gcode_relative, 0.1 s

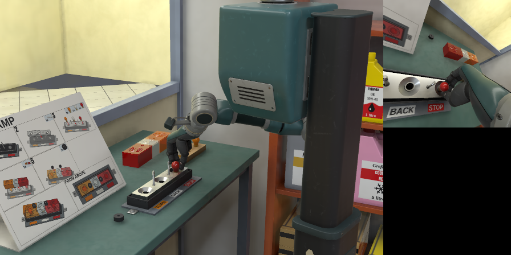R 442 -140 51, 0 -1 -100, 97 -23 0, 2, tips 12 38 123, 20 62 126, 6 47 120, -10 43 56, -22 42 51. Base. Camera -528 954 636, 61 -73 -30, -77 -64 0

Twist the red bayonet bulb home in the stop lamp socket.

G91 G1 X1.3 Y1.4 Z0.9 A0.1 B-0.1 C1.2 S0.0
M100 (thumb) -3.9 -15.0 9.3
M100 (index) 0.1 11.9 6.1
M100 (middle) 0.7 2.6 1.8
M100 (base) 0.0 -0.2 -0.1
